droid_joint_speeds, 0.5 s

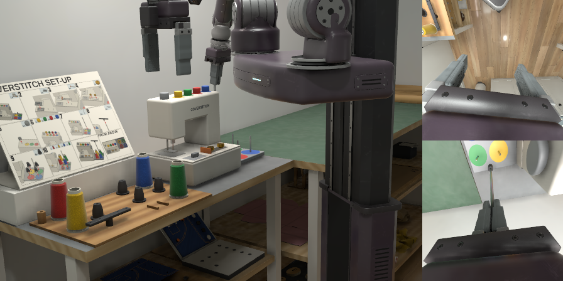R joints 97 51 20 57 11 44 -51, 18 -739 283, 11 -15 -98, 80 60 0, 7. L joints -1 12 0 124 0 43 25, 373 181 433, 0 0 -100, -40 92 0, 94. Torso joints 944. Base. Camera 582 1254 537, -26 -94 -23, -96 27 -3

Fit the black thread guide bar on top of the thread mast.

[0.00, -0.01, 0.00, 0.01, 0.00, 0.00, 0.00, 0.70, 0.00, 0.00, 0.00, 0.00, 0.00, 0.00, 0.00, 0.00, 0.000, 0.000, 0.000, 0.000]
